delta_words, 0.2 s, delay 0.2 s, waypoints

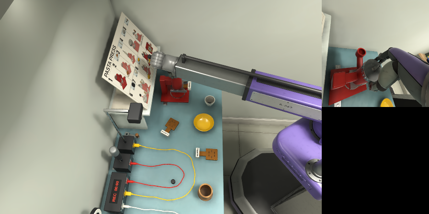R -34 1005 826, 1 100 0, 74 -1 67, 60, tips 7 11 121, 23 87 123, 6 84 123, -8 28 65, -17 31 56. Base. Camera 1992, -10 85 52, 99 12 0

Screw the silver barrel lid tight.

R left 2 up 1 away 2 ccw 3 open 3t500498500i501502500m500501500r500500499l501500502 B500500500
